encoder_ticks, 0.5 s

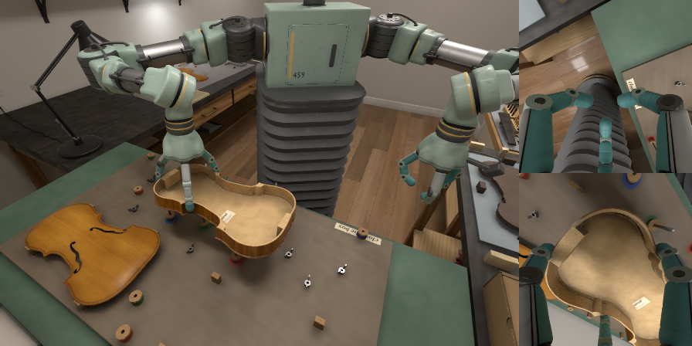R joints 71 74 -74 130 -136 111 129, 367 -360 969, 7 -4 -100, 34 94 -1, 142, tips 0 -84 145, 72 41 146, -73 41 145. L joints 82 44 -82 114 -133 116 5, 453 198 984, 0 0 -100, 90 -44 0, 38, tips 0 27 133, 24 -13 132, -23 -13 133. Torso joints 413. Base. Camera 869 -219 1392, -78 6 -62, 8 100 0
2851,2894,1208,3528,498,3307,3517,142,0,-84,145,72,41,146,-73,41,145,2980,2545,1118,3342,531,3371,2100,38,0,27,133,24,-13,132,-23,-13,133,413,0,0,2048

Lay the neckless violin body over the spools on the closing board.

2802,3002,1220,3661,508,3259,3576,136,0,-59,151,33,21,153,-34,20,152,2980,2544,1117,3340,531,3370,2099,38,0,27,133,24,-13,132,-24,-13,133,413,0,0,2048
